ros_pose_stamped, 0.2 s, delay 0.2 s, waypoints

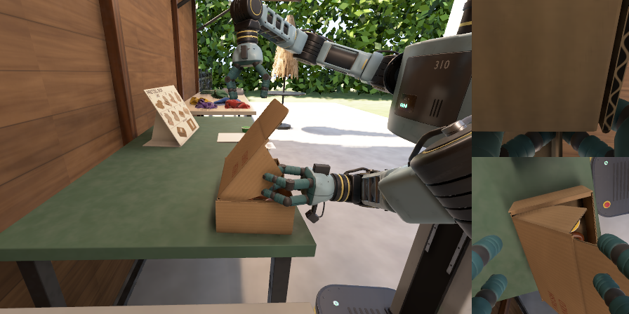R 519 -132 1063, -6 9 -99, -98 18 8, 74, tips 18 -45 131, 19 45 131, -19 45 131, -19 -46 131. L 470 119 904, 100 5 7, -4 100 -1, 0, tips 18 13 128, 19 1 127, -19 0 128, -19 12 129. Base. Camera 512 556 1122, 6 -93 -35, -100 -7 1
right_pose: {position: {x: 0.5189, y: -0.1322, z: 1.0630}, orientation: {x: -0.638, y: 0.768, z: 0.055, w: 0.007}}
right_gripper: {position: 0.0736}
right_thumb: {thumb_x: 0.0182, thumb_y: -0.0452, thumb_z: 0.1313}
right_index: {index_x: 0.0186, index_y: 0.0446, index_z: 0.1312}
right_middle: {middle_x: -0.0186, middle_y: 0.0449, middle_z: 0.1311}
right_ring: {ring_x: -0.0186, ring_y: -0.0457, ring_z: 0.1310}
left_pose: {position: {x: 0.4703, y: 0.1191, z: 0.9036}, orientation: {x: -0.019, y: 0.683, z: 0.013, w: 0.730}}
left_gripper: {position: 0.0000}
left_thumb: {thumb_x: 0.0180, thumb_y: 0.0133, thumb_z: 0.1283}
left_index: {index_x: 0.0186, index_y: 0.0009, index_z: 0.1268}
left_middle: {middle_x: -0.0186, middle_y: -0.0002, middle_z: 0.1277}
left_ring: {ring_x: -0.0186, ring_y: 0.0122, ring_z: 0.1295}
base: {forward: 0.0000, left: 0.0000, turn_left: 0.000}

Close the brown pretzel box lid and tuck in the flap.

right_pose: {position: {x: 0.5167, y: -0.0221, z: 1.0680}, orientation: {x: -0.719, y: 0.693, z: 0.038, w: -0.039}}
right_gripper: {position: 0.0745}
right_thumb: {thumb_x: 0.0182, thumb_y: -0.0457, thumb_z: 0.1312}
right_index: {index_x: 0.0186, index_y: 0.0449, index_z: 0.1312}
right_middle: {middle_x: -0.0186, middle_y: 0.0441, middle_z: 0.1307}
right_ring: {ring_x: -0.0186, ring_y: -0.0454, ring_z: 0.1310}
left_pose: {position: {x: 0.4702, y: 0.1189, z: 0.9036}, orientation: {x: -0.023, y: 0.682, z: 0.011, w: 0.731}}
left_thumb: {thumb_x: 0.0182, thumb_y: -0.0057, thumb_z: 0.1185}
left_index: {index_x: 0.0186, index_y: 0.0259, index_z: 0.1088}
left_middle: {middle_x: -0.0186, middle_y: 0.0289, middle_z: 0.1027}
left_ring: {ring_x: -0.0186, ring_y: -0.0228, ring_z: 0.1045}
base: {forward: 0.0000, left: 0.0001, turn_left: 0.001}
